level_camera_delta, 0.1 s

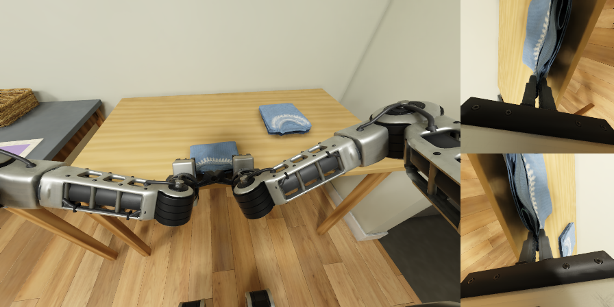R 25 388 333, -9 56 83, -6 -83 55, 7. L -115 389 319, -8 56 82, 5 83 -56, 7. Base. Head -7 45. Camera 1252, 0 70 71, 100 0 0

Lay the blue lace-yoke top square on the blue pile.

R499478517494500499499 L498479516494500499499
